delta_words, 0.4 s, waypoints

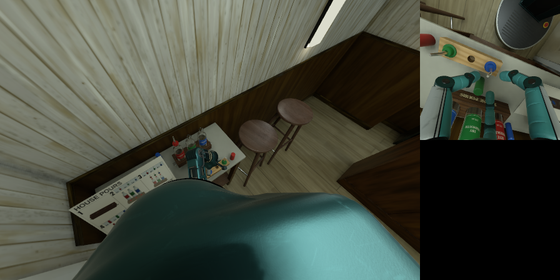R -4 796 297, 0 100 0, -89 0 -45, 43, tips 0 -30 152, 26 15 152, -26 15 152. Base. Camera 1715, 0 85 52, 100 0 0

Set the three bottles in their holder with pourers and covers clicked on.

R down 10 tipaway 0 close 1t500501500i499499500m501500500 B500500500
